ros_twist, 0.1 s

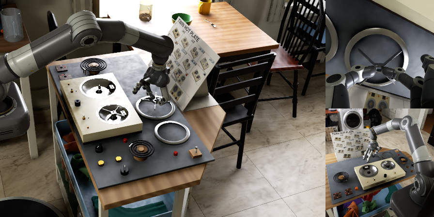R 723 -3 912, -1 3 -100, -29 96 3, 14, tips 0 -22 158, 30 103 172, 0 16 160, -30 103 172. Base. Camera -41 -1405 2050, 40 70 -59, 89 -45 8

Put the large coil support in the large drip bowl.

twist: {linear: {x: -0.049, y: 0.032, z: 0.080}, angular: {x: 0.00, y: 0.00, z: -0.44}}
gripper: {position: 0.000}
thumb: {thumb_x: 0.000, thumb_y: 0.000, thumb_z: 0.000}
index: {index_x: 0.000, index_y: 0.000, index_z: 0.000}
middle: {middle_x: 0.000, middle_y: 0.000, middle_z: 0.000}
ring: {ring_x: 0.000, ring_y: 0.000, ring_z: 0.000}
cmd_vel: {linear: {x: 0.000, y: 0.000}, angular: {z: 0.00}}
